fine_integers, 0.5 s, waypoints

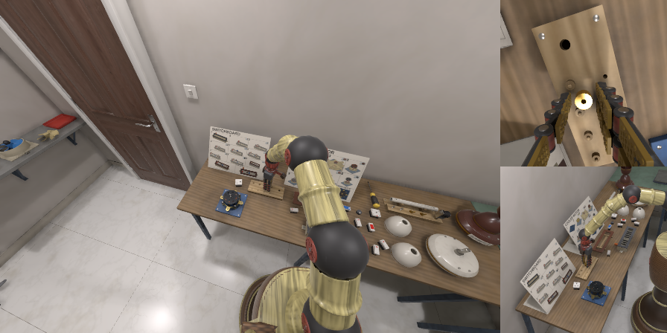R 661 120 46, -1 0 -100, -89 46 1, 34. Base. Camera 57 199 958, 64 4 -77, 7 -100 0
66136,11964,4645,16281,-26765,-75,3362,0,0,0

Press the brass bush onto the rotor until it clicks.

66147,11960,4618,16282,-26766,-74,0,10,-7,3
